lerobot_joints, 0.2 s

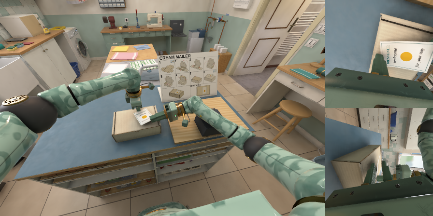R joints 40 31 -41 88 134 -72 -156, 477 -38 107, -3 97 -23, -20 22 96, 18. L joints 89 8 -91 66 107 -98 2, 576 31 90, 14 1 -99, -99 -4 -14, 0. Torso joints 345. Base. Head -12 46. Camera 143 -16 523, 68 -14 -72, -20 -98 0
{"right_j1.pos": 39.9, "right_j2.pos": 30.5, "right_j3.pos": -41.3, "right_j4.pos": 88.1, "right_j5.pos": 134.3, "right_j6.pos": -71.8, "right_j7.pos": -156.0, "right_grip.pos": 16, "left_j1.pos": 89.3, "left_j2.pos": 8.2, "left_j3.pos": -91.2, "left_j4.pos": 66.3, "left_j5.pos": 106.9, "left_j6.pos": -97.7, "left_j7.pos": 1.5, "left_grip.pos": 0, "t1.pos": 345.2, "forward.pos": 0.0, "left.pos": 0.0, "turn_left.pos": 0.0, "pan.pos": -11.5, "tilt.pos": 45.7}

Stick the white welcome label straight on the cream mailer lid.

{"right_j1.pos": 37.8, "right_j2.pos": 34.2, "right_j3.pos": -36.1, "right_j4.pos": 90.6, "right_j5.pos": 137.7, "right_j6.pos": -77.3, "right_j7.pos": -153.5, "right_grip.pos": 16, "left_j1.pos": 90.5, "left_j2.pos": 9.6, "left_j3.pos": -91.3, "left_j4.pos": 70.1, "left_j5.pos": 109.0, "left_j6.pos": -99.2, "left_j7.pos": 4.4, "left_grip.pos": 36, "t1.pos": 345.9, "forward.pos": 0.0, "left.pos": 0.1, "turn_left.pos": 0.0, "pan.pos": -11.5, "tilt.pos": 45.7}
